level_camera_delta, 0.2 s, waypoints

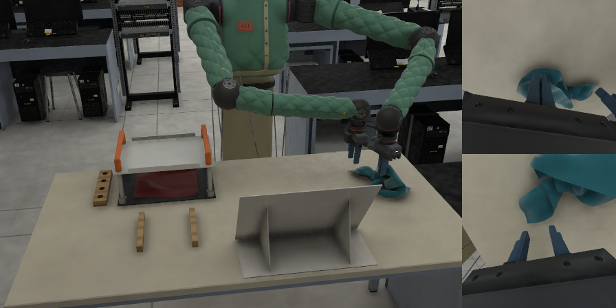R 468 948 1782, 0 100 1, 24 1 -97, 38. L 528 907 1597, 0 100 0, -44 0 90, 2. Base. Camera 1029, -1 46 89, 100 2 0

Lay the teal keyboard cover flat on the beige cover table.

R509504501500500499500 L499499500500500500498 B500501500
